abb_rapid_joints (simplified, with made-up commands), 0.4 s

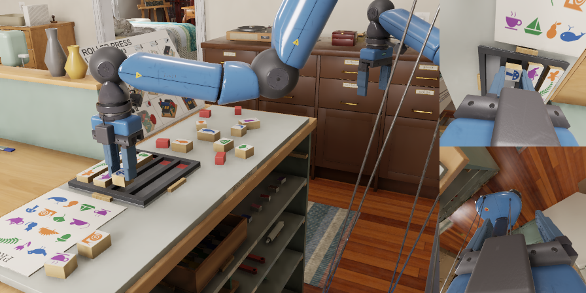R joints 0 -17 130 0 -113 0, 314 -215 106, 0 0 -100, 0 -100 0, 94. L joints 56 17 84 0 -102 59, 335 600 66, 0 0 -100, 91 42 0, 33. Torso joints 793. Base. Camera -480 929 456, 76 -54 -37, -59 -81 -3
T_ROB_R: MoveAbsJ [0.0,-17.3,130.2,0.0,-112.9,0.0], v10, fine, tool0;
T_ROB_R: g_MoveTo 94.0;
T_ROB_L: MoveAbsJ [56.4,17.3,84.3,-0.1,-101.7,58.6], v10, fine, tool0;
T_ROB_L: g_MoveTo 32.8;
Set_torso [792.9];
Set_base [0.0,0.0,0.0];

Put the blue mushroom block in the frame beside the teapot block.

T_ROB_L: MoveAbsJ [56.3,17.3,83.8,-0.1,-101.2,58.7], v10, fine, tool0;
T_ROB_L: g_MoveTo 23.8;
Set_base [-0.2,-0.1,0.0];
